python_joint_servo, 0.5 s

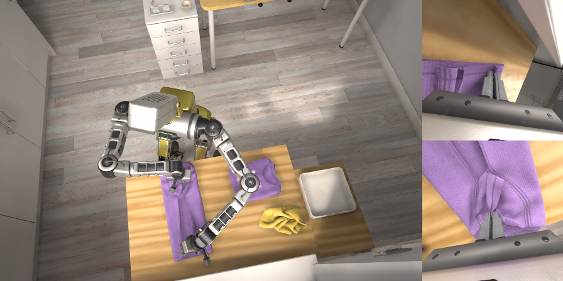R joints 99 -5 -94 103 -82 84 -83, 270 102 38, 0 -1 -100, 19 -98 1, 3. L joints 79 49 -82 80 -82 49 -124, 604 203 24, 43 -49 -76, 36 -68 64, 4. Torso joints 230. Base. Camera 616 402 1459, -38 -13 -91, -24 97 -4
right.servo_j([1.726, -0.094, -1.639, 1.805, -1.433, 1.461, -1.446])
right.gripper.move(0.003)
left.servo_j([1.374, 0.857, -1.437, 1.397, -1.425, 0.864, -2.169])
left.gripper.move(0.004)
torso.move(0.230)
base.move(0.000, 0.000, 0.000)

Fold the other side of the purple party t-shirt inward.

right.servo_j([1.722, -0.094, -1.645, 1.807, -1.439, 1.456, -1.439])
right.gripper.move(0.007)
left.servo_j([1.368, 0.857, -1.434, 1.394, -1.420, 0.857, -2.177])
left.gripper.move(0.006)
